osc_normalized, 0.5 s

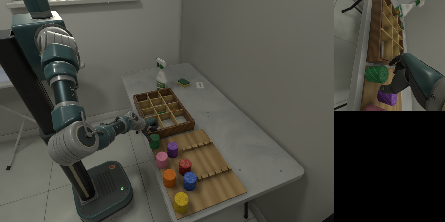R 346 -263 97, 33 -29 -90, 69 72 2, 46, tips 15 5 124, 15 89 125, 6 44 74, -10 40 66, -21 39 59. Base. Camera 47 -879 815, 41 66 -63, 85 -53 0

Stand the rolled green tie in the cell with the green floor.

[-0.009, -0.001, -0.173, -0.005, 0.014, -0.002, 0.03, 0.000, 0.000, 0.000, 0.000, 0.000, 0.000, 0.000, 0.000, 0.000, 0.000, 0.000, 0.000, 0.000, 0.000, 0.000, 0.000, 0.000, 0.000]
